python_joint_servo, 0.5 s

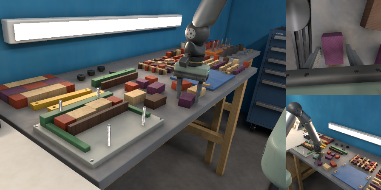R joints 9 31 1 127 -1 22 -109, 435 -59 27, 0 0 -100, 98 20 0, 57. Torso joints 515. Base. Camera 100 683 351, 54 -75 -38, -79 -60 7
arm.servo_j([0.161, 0.548, 0.014, 2.209, -0.018, 0.388, -1.900])
arm.gripper.move(0.057)
torso.move(0.515)
base.move(0.000, 0.000, 0.000)

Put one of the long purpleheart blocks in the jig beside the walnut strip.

arm.servo_j([0.162, 0.548, 0.014, 2.211, -0.019, 0.387, -1.900])
arm.gripper.move(0.017)
